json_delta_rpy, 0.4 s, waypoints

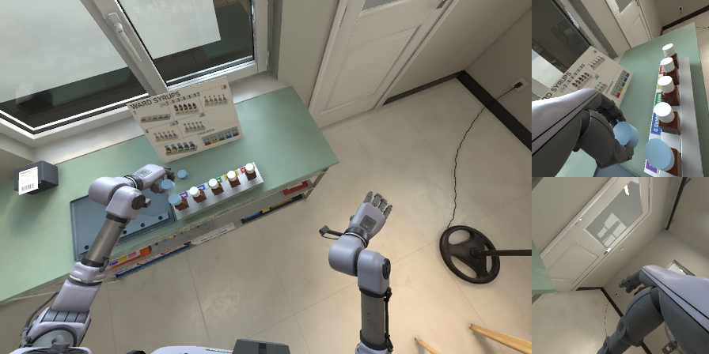R 390 -304 244, 37 -38 -85, 75 -42 51, 96, tips 15 -12 123, 26 105 124, 5 106 125, -16 106 122, -40 102 103. L 431 409 183, 0 0 -100, -96 27 0, 34, tips 15 -22 124, 23 -71 125, 5 -71 125, -12 -42 56, -28 -40 51. Base. Camera 216 5 916, 36 4 -93, 10 -99 0

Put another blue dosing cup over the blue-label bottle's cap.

{"right": {"position": {"x": 0.1, "y": 0.4, "z": -0.6}, "rotation": {"roll": 0.3, "pitch": 0.6, "yaw": -0.2}, "thumb": {"thumb_x": 0.0, "thumb_y": 0.1, "thumb_z": 0.0}, "index": {"index_x": 0.0, "index_y": -0.1, "index_z": 0.0}, "ring": {"ring_x": 0.0, "ring_y": -0.1, "ring_z": 0.0}}, "left": {"position": {"x": 0.0, "y": 0.4, "z": 0.3}, "rotation": {"roll": -0.1, "pitch": -0.1, "yaw": 0.0}, "grip": 0.20, "thumb": {"thumb_x": 0.9, "thumb_y": -13.3, "thumb_z": -2.9}, "index": {"index_x": -0.9, "index_y": 7.1, "index_z": -1.9}, "middle": {"middle_x": 0.0, "middle_y": 7.0, "middle_z": -2.0}, "ring": {"ring_x": 0.0, "ring_y": -1.0, "ring_z": 0.0}, "little": {"little_x": 0.2, "little_y": -0.1, "little_z": -0.1}}, "base": {"forward": -31.9, "left": -1.5, "turn_left": -5.2}}
